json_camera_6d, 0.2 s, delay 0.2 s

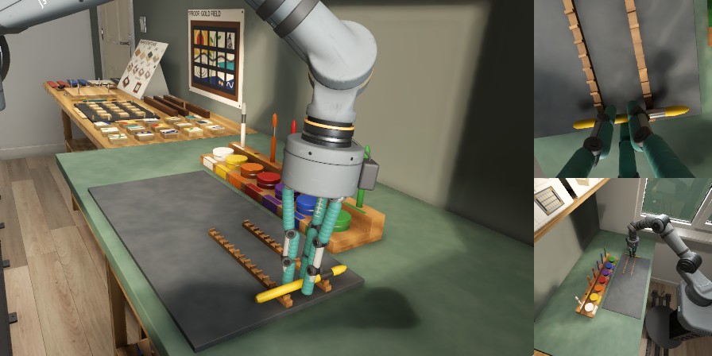R 47 141 578, -14 95 29, 44 -20 88, 19. Base. Camera 1158, 5 -94 -34
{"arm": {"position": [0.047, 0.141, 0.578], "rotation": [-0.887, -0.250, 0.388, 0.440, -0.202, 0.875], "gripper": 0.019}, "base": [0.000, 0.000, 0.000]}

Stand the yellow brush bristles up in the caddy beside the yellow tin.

{"arm": {"position": [0.044, 0.093, 0.584], "rotation": [-0.908, -0.213, 0.360, 0.405, -0.233, 0.884], "gripper": 0.000}, "base": [0.000, 0.000, 0.000]}
